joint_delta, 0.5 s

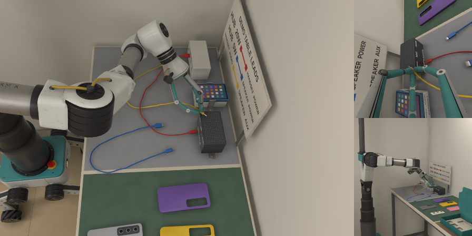R joints 86 16 -109 88 45 -96 -54, 728 -125 84, 50 -53 -68, -47 50 -73, 4, tips 0 -7 198, 9 3 199, -8 3 199. Torso joints 381. Base. Camera 498 -630 905, 15 50 -85, 99 -14 9

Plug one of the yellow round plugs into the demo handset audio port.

R497499499495498505499496t500500500i496500499m503500499
